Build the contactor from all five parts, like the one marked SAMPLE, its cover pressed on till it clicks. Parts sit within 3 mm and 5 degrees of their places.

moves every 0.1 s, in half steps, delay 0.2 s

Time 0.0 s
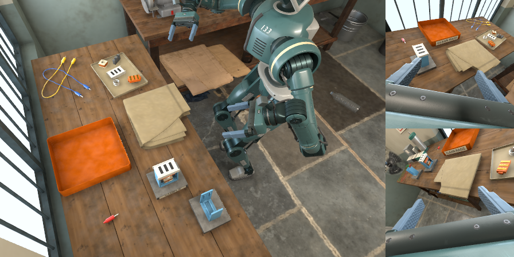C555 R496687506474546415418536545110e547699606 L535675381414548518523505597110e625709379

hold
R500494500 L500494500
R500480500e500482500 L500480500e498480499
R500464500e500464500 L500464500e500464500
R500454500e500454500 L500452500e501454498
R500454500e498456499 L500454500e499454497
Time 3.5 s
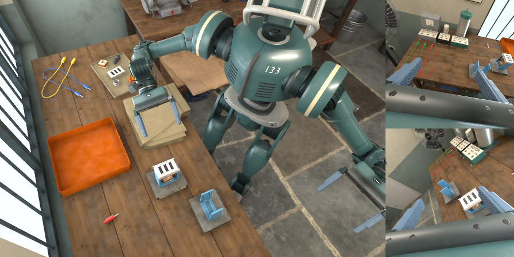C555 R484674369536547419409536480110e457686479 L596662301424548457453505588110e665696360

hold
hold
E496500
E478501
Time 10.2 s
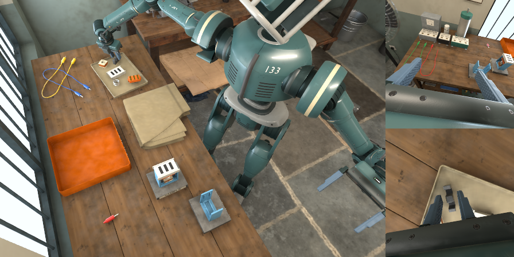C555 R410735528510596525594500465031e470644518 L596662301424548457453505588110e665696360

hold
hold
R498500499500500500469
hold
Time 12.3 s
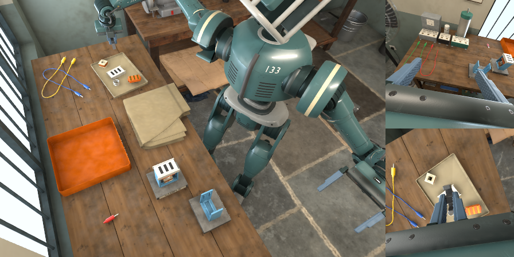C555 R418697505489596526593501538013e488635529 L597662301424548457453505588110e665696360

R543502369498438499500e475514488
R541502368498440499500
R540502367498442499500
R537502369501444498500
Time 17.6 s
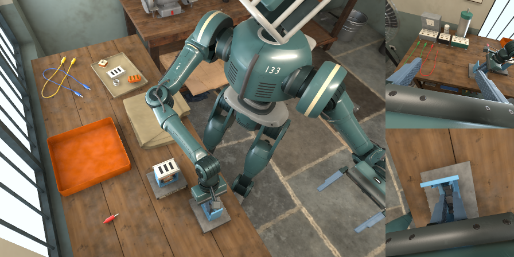C555 R527731325512596475410500457013e479674402 L596662301424548457453505588110e665696359

hold
hold
hold
R500484500500500500519
R500456500
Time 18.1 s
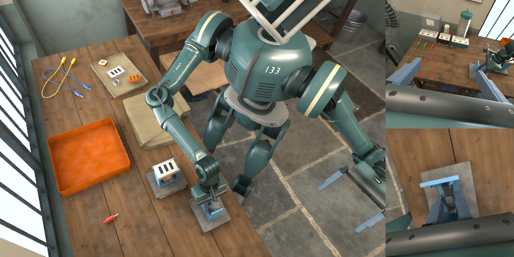C555 R527731325512596475410500457024e479674402 L596662301424548457453505588110e665696360

R499422502
R496390505
R476398529500510500500
R446438569500524500500
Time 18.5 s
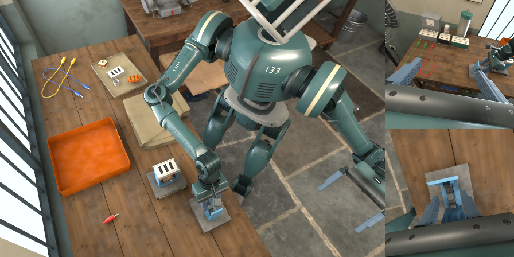C555 R527719326512596475410500457043e476667401 L596662301424548457453505588110e665696359

R421476596500536500500
R411494605500540500500
R410500607501542498500
R408502608501542498500
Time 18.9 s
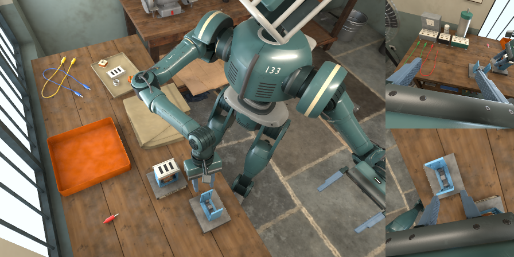C555 R516707338508596472404500471043e465663411 L596662301424548457453505588110e665696360

R407504606502542501500
R405504605502542501500
R403502604500540500500
R403502604500540500500
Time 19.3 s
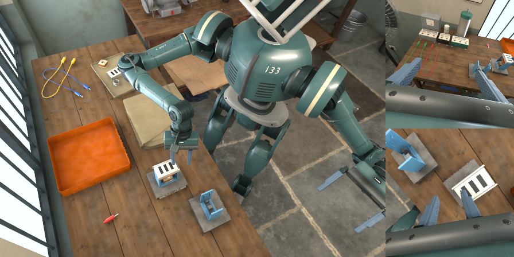C555 R497707360500596471400500501043e451664435 L596662301424548457453505588110e665696360

R403502602500540500500
R401502604502538501500
R399502603502536501500
R402502602500534500500
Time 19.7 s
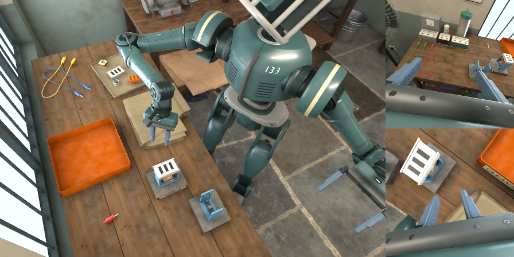C555 R477707382492595471405501530043e446662464 L596662301424548457453505588110e665696360

R409500605500534500500
R413500610499534502500
R421500618499532502500
R430500623500534500500
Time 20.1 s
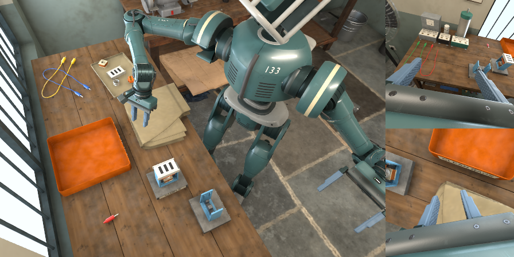C555 R456707404485595474416501554043e452654492 L596662301424548457453505588110e665696359

R437498626502534501500
R439500629501536503500e578454577
R440500629499538502500
R441500627500538500500
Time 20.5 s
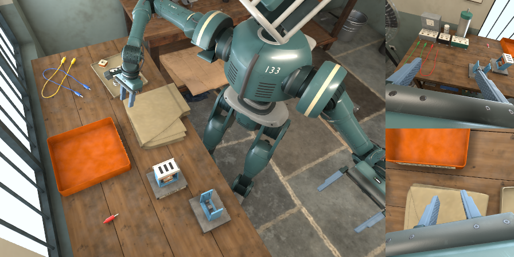C555 R441707429479595479431501573043e466642514 L596662301424548457453505588110e665696360

R441500627500538500500
R439500627500540500500e554482531
R437500626501540503500
R436504623501540503500
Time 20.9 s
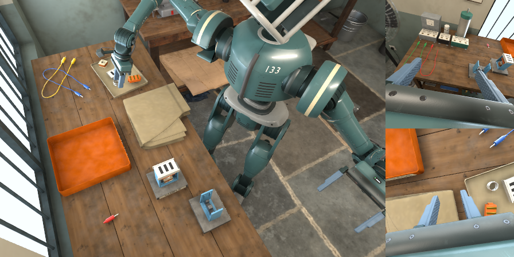C555 R428707457473595485454501589043e482634526 L596662301424548457453505588110e665696360

R434508623500542500500
R433512620500542500500e500502500
R431518619501540503500e489510496
R429526619501540503500e478518492
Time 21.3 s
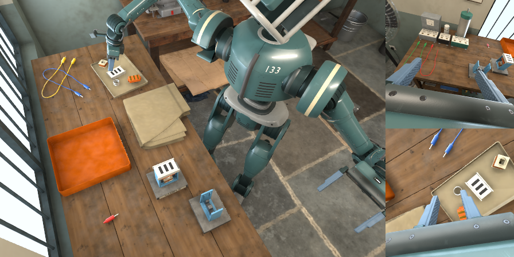C555 R414708484470595494484501599043e488632529 L596662301424548457453505588110e665696360

R433540609502540501500e465522485
R442562596502540501500e453530478
R456574571501534503500
R473574543501524503500
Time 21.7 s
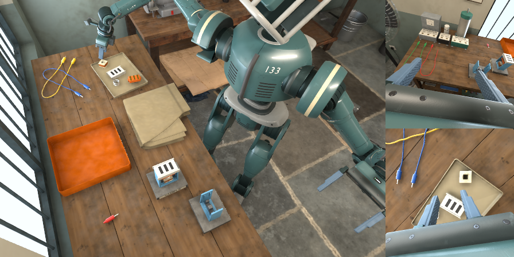C555 R399714509469595504514501599043e484636527 L597662301424548457453505588110e665696360

R486552520502514501500
R495524507
hold
hold
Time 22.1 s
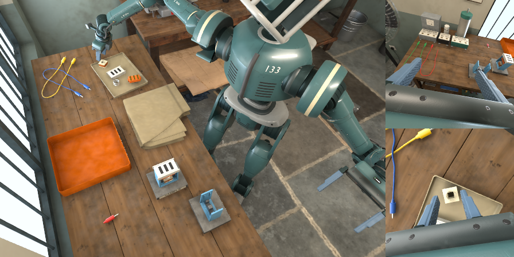C555 R392728520470595510532500595043e475641522 L596662301424548457453505588110e664696360

hold
R500524496498498499500
R500548496497496497500
R497550497
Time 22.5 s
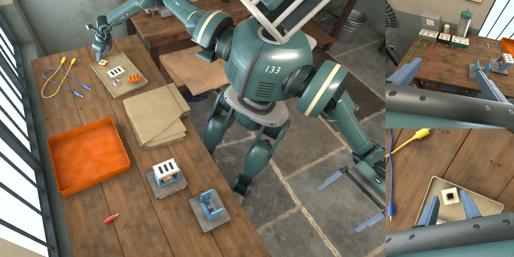C555 R392729520469595511533500595043e475641522 L596662301424548457453505588110e665696360

R498540499
R500522500
R500508500
hold
